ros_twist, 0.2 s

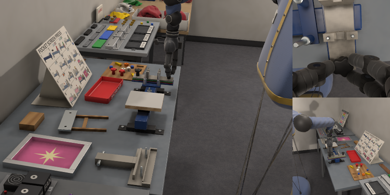R 521 -439 123, 0 0 -100, -17 -99 0, 19, tips 0 -22 176, 15 20 177, -15 19 178. Base. Camera 476 1348 801, 8 -90 -42, -99 -11 5

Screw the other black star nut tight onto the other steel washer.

twist: {linear: {x: 0.005, y: 0.000, z: -0.004}, angular: {x: 0.00, y: 0.00, z: -1.72}}
gripper: {position: 0.004}
thumb: {thumb_x: 0.000, thumb_y: 0.000, thumb_z: 0.000}
index: {index_x: 0.000, index_y: 0.000, index_z: 0.000}
middle: {middle_x: 0.000, middle_y: 0.000, middle_z: 0.000}
cmd_vel: {linear: {x: 0.000, y: 0.000}, angular: {z: 0.00}}
